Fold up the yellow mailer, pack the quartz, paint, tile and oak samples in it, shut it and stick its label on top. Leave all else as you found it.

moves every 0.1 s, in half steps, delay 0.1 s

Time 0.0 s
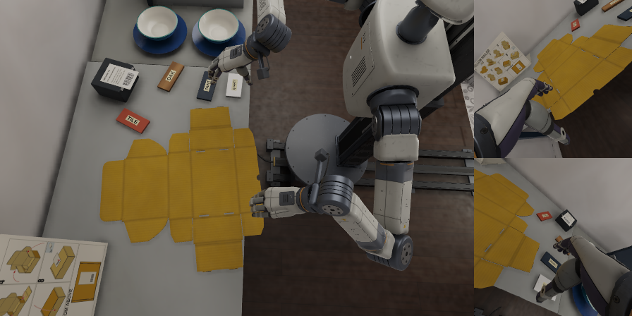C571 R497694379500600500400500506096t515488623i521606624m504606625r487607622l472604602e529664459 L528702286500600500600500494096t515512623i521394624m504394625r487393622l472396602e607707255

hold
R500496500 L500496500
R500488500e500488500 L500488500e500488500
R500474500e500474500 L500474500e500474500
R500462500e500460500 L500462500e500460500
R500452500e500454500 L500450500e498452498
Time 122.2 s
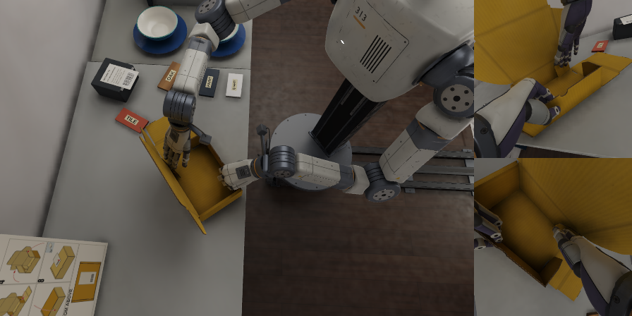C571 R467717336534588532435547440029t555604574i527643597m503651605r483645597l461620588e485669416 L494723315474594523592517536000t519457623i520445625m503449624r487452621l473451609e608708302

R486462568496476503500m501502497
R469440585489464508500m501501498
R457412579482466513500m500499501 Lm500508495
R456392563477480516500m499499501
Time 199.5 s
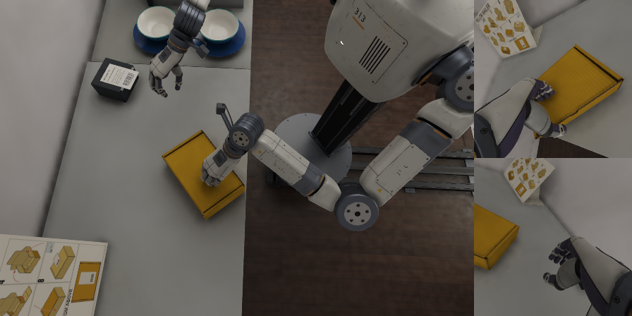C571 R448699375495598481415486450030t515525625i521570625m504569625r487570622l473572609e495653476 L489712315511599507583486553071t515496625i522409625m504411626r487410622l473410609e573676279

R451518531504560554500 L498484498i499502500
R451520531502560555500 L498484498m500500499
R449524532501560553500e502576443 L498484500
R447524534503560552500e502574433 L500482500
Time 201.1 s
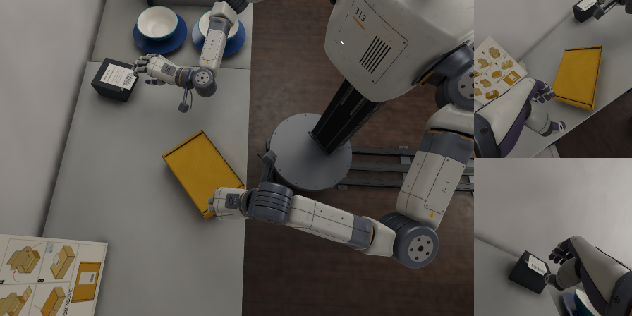C571 R423706391427564523439423520030t515525625i521570625m504569625r487570622l473572609e497680454 L500691282512599505597489478059t515490625i521416625m504416626r487415622l473416611e595663258

hold
L500500500
L498500502
hold
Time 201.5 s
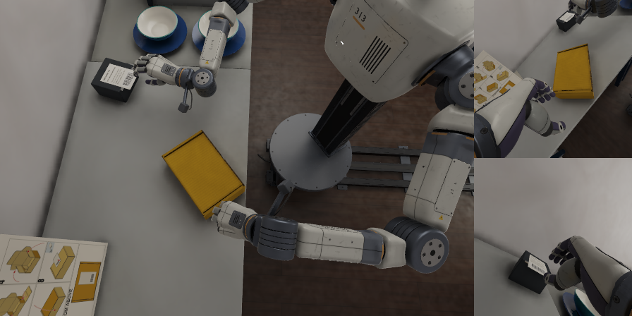C571 R423706391427564523439423519030t515525625i521570625m504569625r487570622l473572609e497680454 L503689274511599505591492460059t515490625i521416625m504416626r487415622l473416611e597661256

hold
hold
L502500502
hold
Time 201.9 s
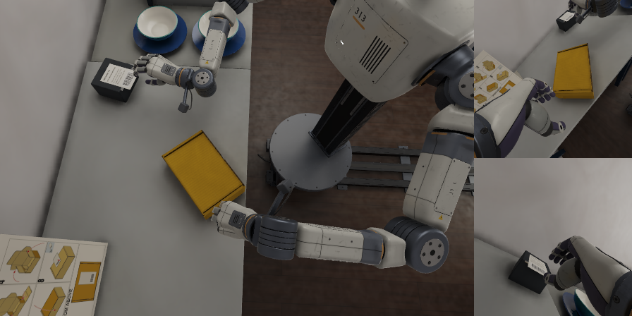C571 R423706391427564523439423519030t515525625i521570625m504569625r487570622l473572609e497680454 L503689274511599505591491461059t515490625i521416625m504416626r487415622l473416611e597661256

hold
L502500500
hold
hold
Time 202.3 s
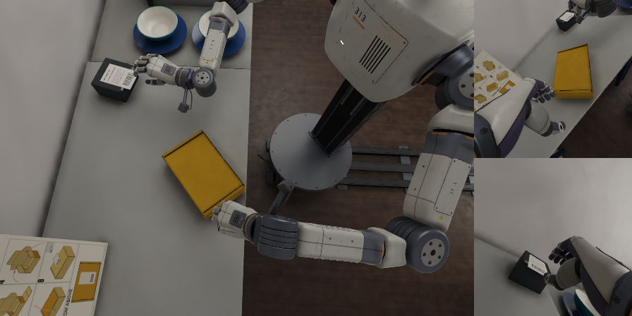C571 R423706391427564523439423520030t515525625i521570625m504569625r487570622l473572609e497680454 L503689274511599505591491461059t515490625i521416625m504416626r487415622l473416611e597661256

R481536506t500501500i500499500m500499500r500499500l500499500
R461566511
R454566514
R460534513t500502500r500498500l500498500
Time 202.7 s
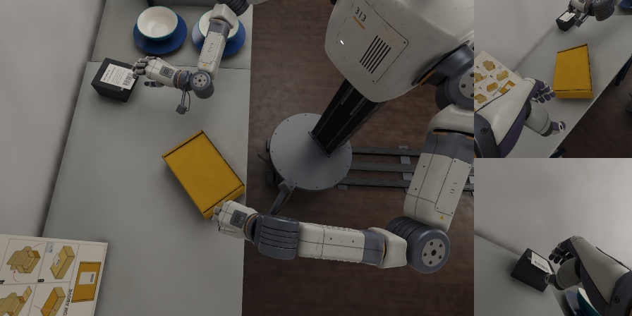C571 R420712392427564523439423519029t515525625i521569625m504569625r487569622l473571609e498682452 L503689274511599505592491461059t515490625i521416625m504416626r487415622l473416611e597661256

R466510512t500506499i500497500m500498500
R469502510t500505500i500495500m500495500r500496500l500496500
R471500509t500505500i500495500m500495500r500495500l500495500
R477500506t500503500i500494500m500495500r500495500l500495500
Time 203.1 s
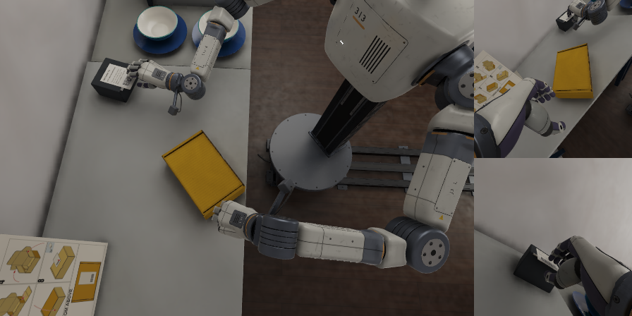C571 R412717394427564523439423520022t515530624i521566626m504566625r487567622l473569609e498682451 L503689274511599505591491461059t515490625i521416625m504416626r487415622l473416611e597661256

R485498505t500504500i500494500m500495500r500495500l500495500
Rt500504500i500494500m500495500r500495500l500495500
Rt500504500i500494500m500494500r500495500l500495500
Rt500504500i500494500m500494500r500495500l500495500
